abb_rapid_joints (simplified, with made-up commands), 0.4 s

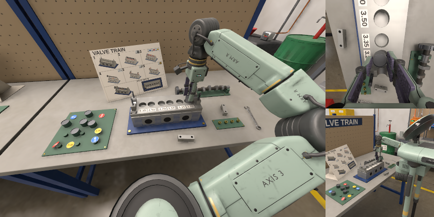R joints 81 109 -68 103 -66 106 -60, 627 -186 146, 0 0 -100, 100 -1 0, 34. Torso joints 589. Base. Head -7 45. Camera 237 -10 461, 70 -9 -70, -12 -99 0
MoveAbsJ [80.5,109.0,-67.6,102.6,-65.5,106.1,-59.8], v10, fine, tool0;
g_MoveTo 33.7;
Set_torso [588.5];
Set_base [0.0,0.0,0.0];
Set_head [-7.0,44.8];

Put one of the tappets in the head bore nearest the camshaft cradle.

MoveAbsJ [79.8,108.7,-68.4,102.3,-66.3,105.6,-59.8], v30, fine, tool0;
g_MoveTo 30.0;
Set_base [-0.1,0.0,0.0];
Set_head [-6.9,44.7];
